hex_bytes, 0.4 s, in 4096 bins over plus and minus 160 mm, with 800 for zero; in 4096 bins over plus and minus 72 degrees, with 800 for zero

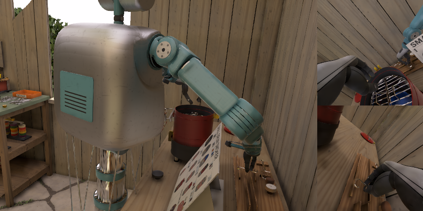R 423 545 993, 2 100 8, 57 -8 82, 1, tips 15 38 124, 21 54 125, 4 55 125. L 188 294 1161, 35 94 3, -94 35 -5, 21, tips 15 -29 125, 21 -64 125, 4 -65 125. Base. Camera 1401, 2 27 96, 100 -6 0

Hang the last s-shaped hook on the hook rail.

9F69BF4E28519308FDFFF800800800800800800800800800800800800800800800C93800800800800800800800800800800800800
